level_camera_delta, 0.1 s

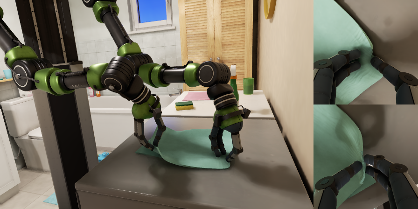R -43 282 634, 2 100 1, -86 2 -51, 2, tips 0 -15 146, 12 5 147, -12 5 148. L 172 319 598, -5 99 11, 42 12 -90, 16, tips 0 17 146, 12 -17 146, -12 -16 147. Camera 1191, -2 25 97, 100 9 0

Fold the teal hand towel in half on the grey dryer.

R500500500500500500498t500510497i500494497m500491496 L497502505502500501484t500495500i500503500m500505500
